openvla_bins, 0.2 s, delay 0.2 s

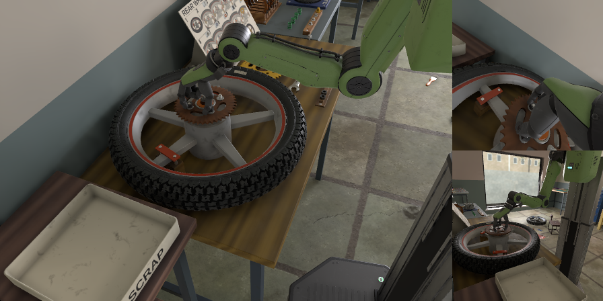R -75 -116 985, 3 74 67, -91 -25 32, 26, tips 21 23 124, 16 85 126, 7 43 74, -10 40 66. Base. Camera 777, -6 -71 -70

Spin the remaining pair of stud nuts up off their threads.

132 121 135 132 130 127 78 127 128 128 128 128 128 128 128 128 128 128 128 128 128 128
